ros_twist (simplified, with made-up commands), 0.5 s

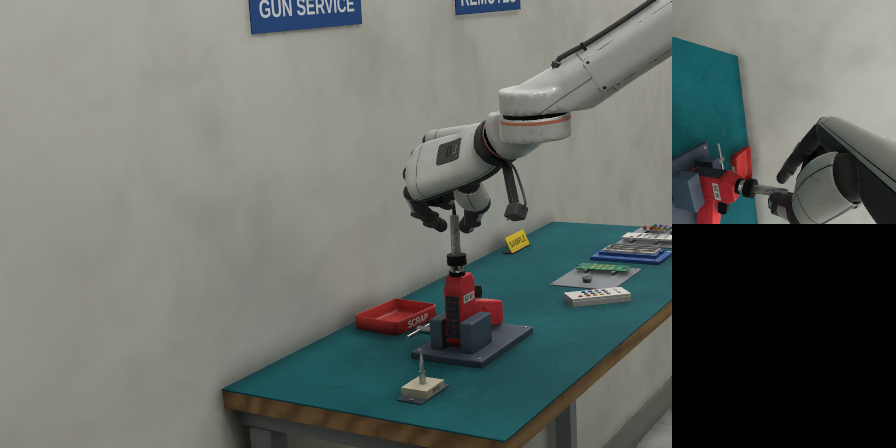R 575 18 989, 32 -69 -66, 93 36 7, 5, tips 21 48 176, 22 85 178, 9 62 105, -14 57 94, -30 56 85. Base. Camera -253 1314 1305, 62 -76 -20, -78 -62 -7

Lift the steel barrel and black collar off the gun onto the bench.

twist: {linear: {x: 0.006, y: -0.012, z: -0.025}, angular: {x: -0.03, y: -0.02, z: -0.03}}
gripper: {position: 0.005}
thumb: {thumb_x: 0.000, thumb_y: 0.000, thumb_z: 0.000}
index: {index_x: 0.000, index_y: 0.000, index_z: 0.000}
middle: {middle_x: 0.000, middle_y: 0.000, middle_z: 0.000}
ring: {ring_x: 0.000, ring_y: 0.000, ring_z: 0.000}
little: {little_x: 0.000, little_y: 0.000, little_z: 0.000}
cmd_vel: {linear: {x: 0.000, y: 0.000}, angular: {z: 0.000}}
